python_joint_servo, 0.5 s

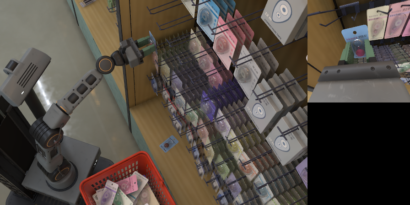R joints -64 2 71 119 -21 57, 349 458 763, 70 71 10, 71 -70 1, 31. Torso joints 123. Camera 621 -340 1949, -13 43 -89, 94 33 2
arm.servo_j([-1.117, 0.039, 1.242, 2.083, -0.369, 0.988])
arm.gripper.move(0.031)
torso.move(0.123)

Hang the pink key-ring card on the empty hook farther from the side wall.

arm.servo_j([-1.119, 0.053, 1.217, 2.073, -0.376, 1.009])
arm.gripper.move(0.026)
